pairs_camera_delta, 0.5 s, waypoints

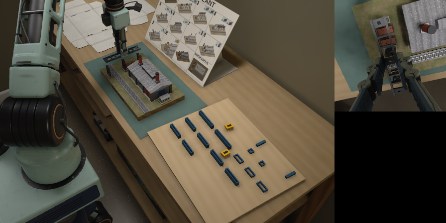R -177 -239 1253, 2 68 74, 54 61 -57, 25. Base. Camera 871, -2 -68 -73

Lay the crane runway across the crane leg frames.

position x=+0 y=+10 z=+10 rotation rx=+0.2 ry=-0.1 rz=+0.0 grip=-25
